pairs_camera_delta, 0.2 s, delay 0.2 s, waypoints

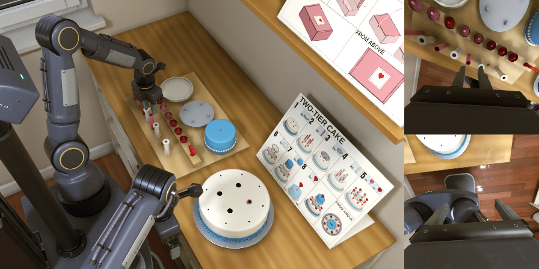R -91 237 969, 1 62 79, 47 69 -55, 110. L -190 -96 1482, 2 62 78, 76 50 -42, 30. Base. Camera 1238, -1 -62 -78

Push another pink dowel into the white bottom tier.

R: position x=+0 y=+1 z=+0 rotation rx=-0.1 ry=+0.0 rz=+0.1 | L: position x=-8 y=+2 z=+17 rotation rx=-0.1 ry=-1.1 rz=-0.6 | base forward=+0 left=+0 turn_left=+0.0
